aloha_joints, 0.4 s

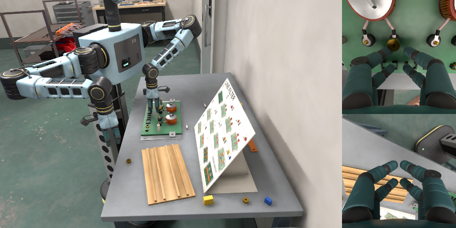R joints 87 108 -90 133 -91 87 62, 300 -401 150, 0 0 -100, -81 59 0, 3, tips 19 -9 131, 19 9 131, -19 9 131, -19 -10 131. L joints 104 5 -123 131 -100 57 63, 219 13 47, -1 1 -100, 47 -88 -1, 17, tips 19 15 131, 19 -18 132, -19 -15 131, -19 15 131. Torso joints 748. Base. Camera 882 -922 713, -44 73 -53, 87 48 -6
[1.813, 0.093, -2.149, 2.288, -1.750, 0.997, 1.093, 0.15, 0.019, 0.015, 0.131, 0.019, -0.018, 0.132, -0.019, -0.015, 0.131, -0.019, 0.015, 0.131, 1.515, 1.879, -1.575, 2.330, -1.596, 1.519, 1.086, 0.02, 0.019, -0.009, 0.131, 0.019, 0.009, 0.131, -0.019, 0.009, 0.131, -0.019, -0.010, 0.131, 0.748, 0.000, 0.000, 0.000]

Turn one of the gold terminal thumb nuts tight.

[1.823, 0.123, -2.173, 2.349, -1.799, 0.998, 1.135, 0.13, 0.019, 0.016, 0.131, 0.019, -0.015, 0.131, -0.019, -0.015, 0.131, -0.019, 0.015, 0.131, 1.514, 1.885, -1.578, 2.330, -1.597, 1.515, 1.080, 0.03, 0.019, -0.010, 0.131, 0.019, 0.010, 0.131, -0.019, 0.009, 0.131, -0.019, -0.009, 0.131, 0.748, 0.000, 0.000, 0.000]
